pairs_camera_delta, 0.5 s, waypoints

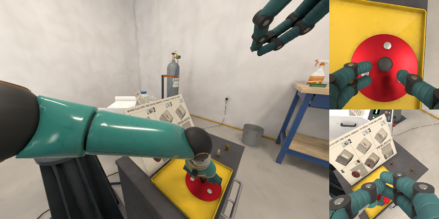R 190 -129 215, -12 43 89, 98 -6 17, 0, tips 0 -6 144, 12 2 146, -12 2 146. L 136 240 398, 29 71 65, 80 20 -57, 35, tips 0 26 145, 12 -25 146, -12 -26 146. Base. Head 0 20. Camera 1065, 0 -94 -34

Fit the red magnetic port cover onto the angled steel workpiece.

R: position x=+0 y=+0 z=+0 grip=+1 thumb thumb_x=+0 thumb_y=+0 thumb_z=+0 index index_x=+0 index_y=-1 index_z=-1 middle middle_x=+0 middle_y=-1 middle_z=-1 | L: position x=+8 y=+21 z=+20 rotation rx=+0.2 ry=+0.0 rz=-0.1 grip=+1 thumb thumb_x=+0 thumb_y=+1 thumb_z=+1 index index_x=+0 index_y=-1 index_z=+1 middle middle_x=+0 middle_y=+0 middle_z=+1 | base forward=+0 left=+0 turn_left=+0.0
